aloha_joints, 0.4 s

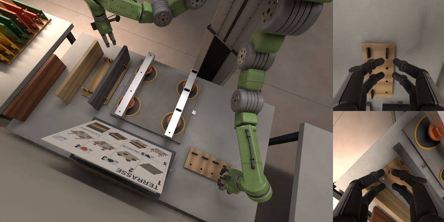R joints 27 -9 57 68 112 157 5, 452 -384 976, 0 0 -100, 17 99 0, 14, tips 19 -15 146, 18 15 146, -18 15 146, -18 -16 147. L joints 47 9 40 50 44 -124 -154, 413 549 890, 0 -1 -100, 87 49 -1, 18, tips 19 17 146, 18 -17 146, -18 -17 146, -18 17 147. Torso joints 791. Base. Camera 634 304 1691, -25 -23 -94, -79 61 6
[0.818, 0.159, 0.700, 0.877, 0.766, -2.171, -2.684, 0.14, 0.019, 0.017, 0.146, 0.018, -0.017, 0.146, -0.018, -0.017, 0.146, -0.018, 0.017, 0.147, 0.469, -0.150, 0.996, 1.179, 1.962, 2.733, 0.092, 0.11, 0.019, -0.015, 0.146, 0.018, 0.015, 0.146, -0.018, 0.015, 0.146, -0.018, -0.016, 0.147, 0.791, 0.000, 0.000, 0.000]

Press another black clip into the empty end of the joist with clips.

[0.817, 0.172, 0.643, 0.919, 0.752, -2.156, -2.695, 0.14, 0.019, 0.017, 0.146, 0.018, -0.018, 0.147, -0.018, -0.017, 0.146, -0.018, 0.017, 0.146, 0.469, -0.166, 1.041, 1.147, 1.969, 2.724, 0.101, 0.12, 0.019, -0.016, 0.147, 0.018, 0.015, 0.146, -0.018, 0.015, 0.146, -0.018, -0.016, 0.147, 0.787, 0.000, 0.000, 0.000]
